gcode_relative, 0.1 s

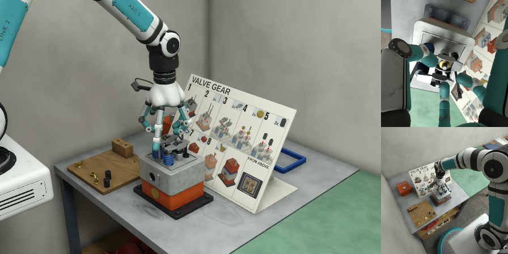R 561 18 193, 0 0 -100, 81 -58 0, 42, tips 0 -29 133, 113 -37 129, 17 23 132, -17 23 132, -106 -35 136. Base. Camera -161 -920 755, 59 69 -42, 75 -66 -1

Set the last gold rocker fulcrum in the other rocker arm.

G91 G1 X-2.8 Y4.1 Z11.3 A0.4 B-4.1 C-0.5 S41.5
